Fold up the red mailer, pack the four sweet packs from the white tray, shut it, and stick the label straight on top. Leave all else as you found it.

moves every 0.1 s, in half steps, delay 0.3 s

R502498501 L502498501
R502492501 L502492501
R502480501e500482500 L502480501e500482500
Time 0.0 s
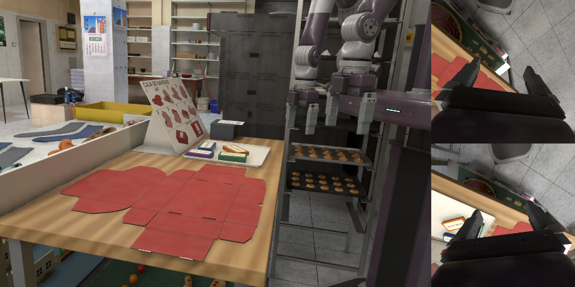C515 R572555507500600500538500407094e593433523 L581540443501600500538500408094e624429453

R502466501e497466498 L502466501e498466499
R502464501e495462497 L502462501e496462500
R502474501e497474498 L502472501e498472499
R502488501 Le498488499
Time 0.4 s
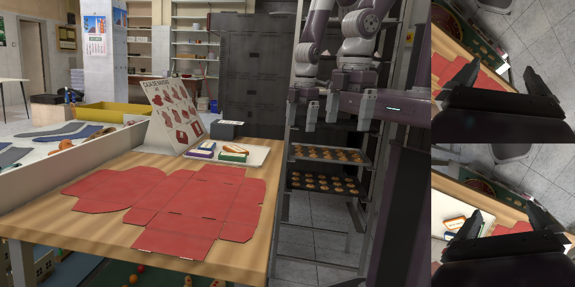C515 R571551507501600500538500407094e593431523 L581537443501600500538500408094e625427453

R502496501
hold
hold
hold
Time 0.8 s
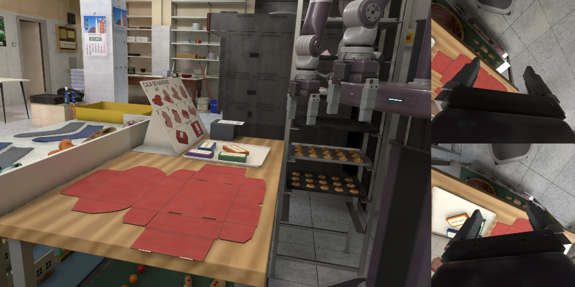C515 R571547507501600500538500407094e592426522 L581532443501600500538500408094e624421453

B501502498
B504508493
B508517485
B511525478
B515532471
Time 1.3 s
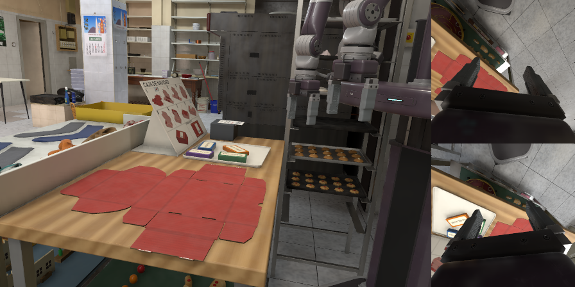C515 R571547507501600500537500407094e592426522 L581532443501600500538500407094e624421452

B519539465
B522545460
B524550455
B527554450
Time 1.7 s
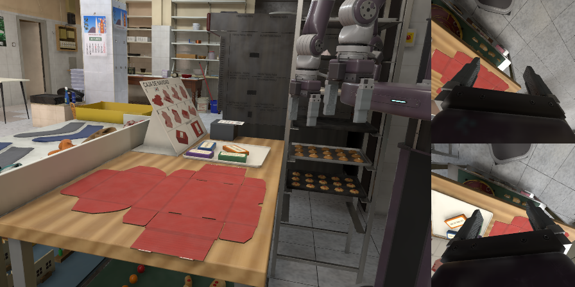C515 R571547500500600500530500405094e593426515 L575532436501600500531500405094e620421443

B529557447
B530560446
B531561445
B531561445
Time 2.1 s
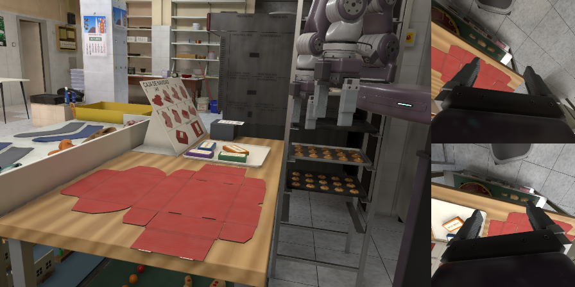C515 R568547487500600500516500401094e592426500 L563532423501600500517500401094e609421425

B530560445
B529558447
B527554451
B525550455
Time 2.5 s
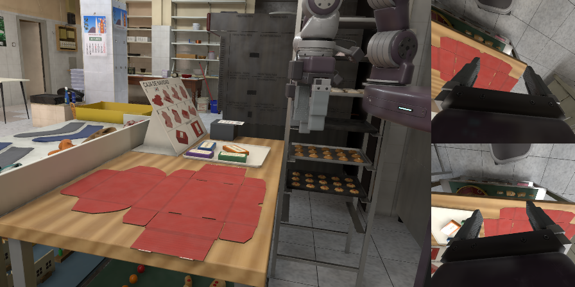C515 R561547473500600500499500400094e587426482 L546532410501600500500500400094e592421405

B522545459
B519539464
B516533470
B512526477
